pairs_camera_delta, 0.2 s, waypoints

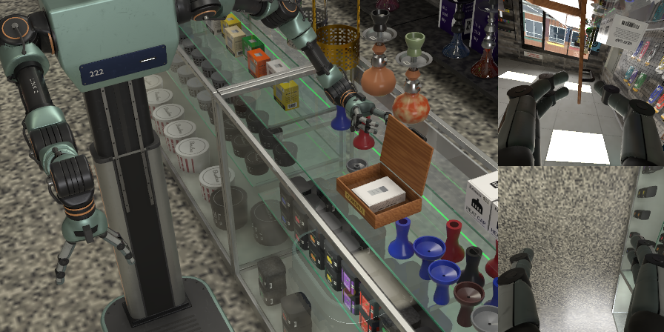R -321 209 1582, 7 81 58, 92 -28 28, 126, tips 0 -75 146, 12 74 147, -12 74 147. L 376 -115 2165, 43 50 -75, 90 -16 41, 34, tips 0 27 146, 12 -25 147, -12 -25 146. Camera 2253, -7 -81 -58

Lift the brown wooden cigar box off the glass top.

R: position x=+0 y=+0 z=+0 rotation rx=+0.0 ry=+0.0 rz=-0.1 | L: position x=+10 y=+11 z=-17 rotation rx=+0.1 ry=+0.1 rz=+0.6 grip=-10 thumb thumb_x=+0 thumb_y=-5 thumb_z=+0 index index_x=+0 index_y=+5 index_z=+0 middle middle_x=+0 middle_y=+5 middle_z=+0
